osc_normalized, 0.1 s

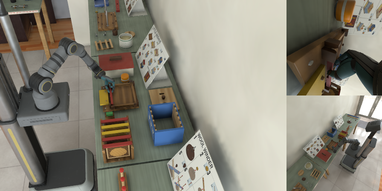R 445 152 48, -3 -81 -59, 100 -3 0, 3, tips 13 27 104, 13 49 105, 5 38 53. Base. Camera 437 -1285 1350, 12 72 -69, 99 -16 0

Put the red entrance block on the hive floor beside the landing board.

[-0.003, -0.003, -0.012, 0.011, 0.002, 0.000, 0.99, 0.000, 0.000, 0.000, 0.000, 0.000, 0.000, 0.000, 0.000, 0.000, 0.000, 0.000, 0.000]
